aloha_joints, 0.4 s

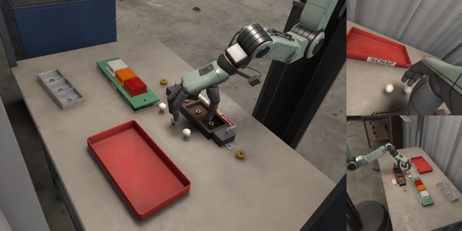R joints 7 -5 115 -21 -78 37, 525 -110 64, 5 2 -100, 71 -70 3, 77, tips 19 8 148, 31 104 150, 8 105 150, -14 48 80. Torso joints 761. Base. Camera 1071 214 597, -61 -44 -65, -65 75 10
[0.125, -0.089, 2.013, -0.363, -1.354, 0.645, 0.67, 0.019, 0.008, 0.148, 0.031, 0.104, 0.150, 0.008, 0.105, 0.150, -0.014, 0.048, 0.080, 0.761, 0.000, 0.000, 0.000]

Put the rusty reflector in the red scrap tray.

[0.063, -0.096, 2.018, -0.522, -1.479, 0.963, 0.67, 0.019, 0.008, 0.148, 0.031, 0.105, 0.150, 0.008, 0.105, 0.150, -0.014, 0.048, 0.080, 0.761, 0.000, 0.000, 0.000]
